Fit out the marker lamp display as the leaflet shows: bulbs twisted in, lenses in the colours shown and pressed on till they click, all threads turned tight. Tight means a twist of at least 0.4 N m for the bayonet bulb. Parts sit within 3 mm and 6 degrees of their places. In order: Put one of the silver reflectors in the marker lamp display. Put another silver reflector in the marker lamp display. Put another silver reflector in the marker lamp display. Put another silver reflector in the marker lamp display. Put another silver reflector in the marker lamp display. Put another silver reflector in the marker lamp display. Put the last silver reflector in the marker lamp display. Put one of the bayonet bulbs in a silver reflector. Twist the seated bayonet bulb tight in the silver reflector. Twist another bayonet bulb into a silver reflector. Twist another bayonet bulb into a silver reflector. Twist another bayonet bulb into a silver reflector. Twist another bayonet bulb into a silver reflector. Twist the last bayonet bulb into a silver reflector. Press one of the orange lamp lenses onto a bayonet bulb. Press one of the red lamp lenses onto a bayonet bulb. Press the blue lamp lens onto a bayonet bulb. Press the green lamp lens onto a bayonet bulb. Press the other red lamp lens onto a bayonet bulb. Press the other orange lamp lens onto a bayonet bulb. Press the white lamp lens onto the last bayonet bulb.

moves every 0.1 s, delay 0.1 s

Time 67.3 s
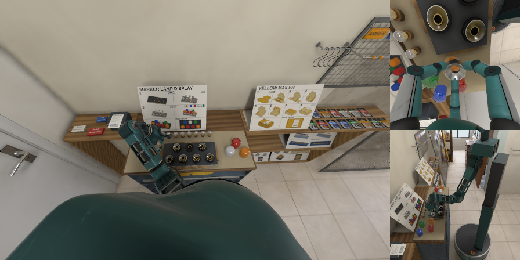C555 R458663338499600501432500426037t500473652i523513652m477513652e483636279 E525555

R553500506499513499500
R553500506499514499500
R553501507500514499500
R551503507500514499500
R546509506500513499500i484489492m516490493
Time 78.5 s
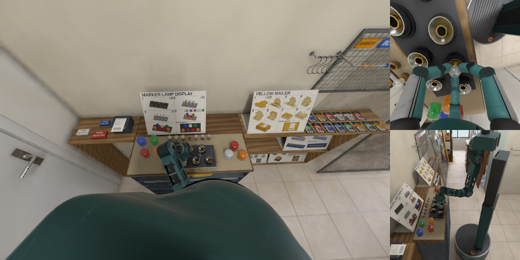C555 R488682325500600501418501442018t500482651i515509651m485509651e503647260 E525555

R500497500499498500500t500499500i501500500m499500500
R500498500499475500500t500498500i501501500m499501500
R501499500499457500500i501501499m498501499
R501499499500450500500t500497500i503501499m497502499
R500500500501449501500t500497500
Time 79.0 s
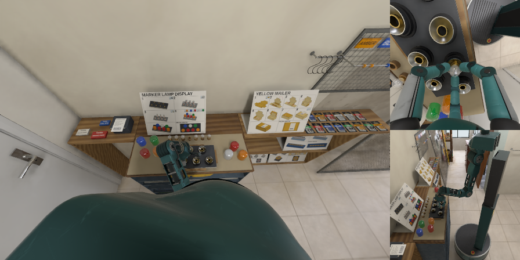C555 R488681324501600499444500417024t500480651i517510652m482510652e506648254 E525555

R500500500501448501500t500498500i503502500m497501500
R500500501501455500500t500502501i498499501m501499501
R500500501501474500500t500508501i492496501m507496501
Rt500510501i491495501m508495501
Rt500501500i498499500m501499500
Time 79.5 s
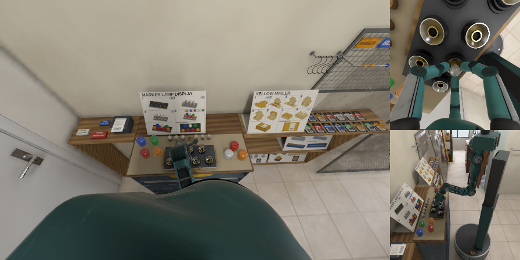C555 R487681324500600500512500401022t500481652i517510653m483510652e509648249 E525555

Rt500506496i491495494m508495495
Rt500514491i481489486m518490487
Rt500520488i475485481m524486483
R500501500500502500500t500522487i471483479m527484480
R500503500500509500500t500519489i475485482m523487484
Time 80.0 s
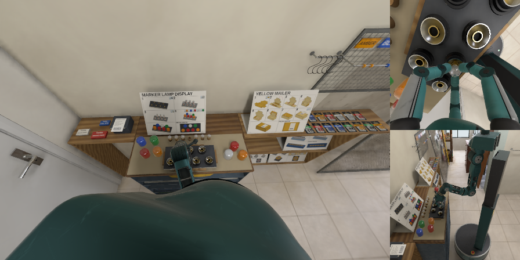C555 R488681324500600500511500401017t500483651i515509651m485509651e509648248 E525555

R500505500500517500500t500519489i474485481m524486483
R500505500499525500500t500522486i471483477m528484479
R500505500499530500500t500525484i468481473m531482475
R500505500499532500500t500527483i466480472m533481473
R500504500499532500500
